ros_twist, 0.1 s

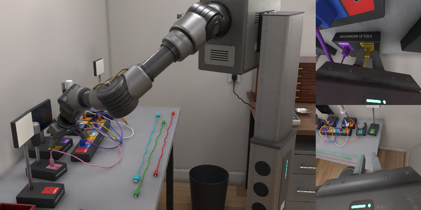R 539 -271 344, 46 54 -71, 77 -64 0, 20. L 577 515 57, 58 5 -81, -8 100 0, 22. Base. Camera -517 1302 625, 57 -76 -31, -81 -59 -2

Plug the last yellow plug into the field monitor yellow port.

right_twist: {linear: {x: 0.000, y: 0.000, z: 0.000}, angular: {x: 0.00, y: 0.00, z: 0.00}}
right_gripper: {position: 0.020}
left_twist: {linear: {x: 0.000, y: 0.000, z: 0.000}, angular: {x: 0.00, y: 0.00, z: 0.00}}
left_gripper: {position: 0.027}
cmd_vel: {linear: {x: 0.000, y: 0.000}, angular: {z: 0.00}}
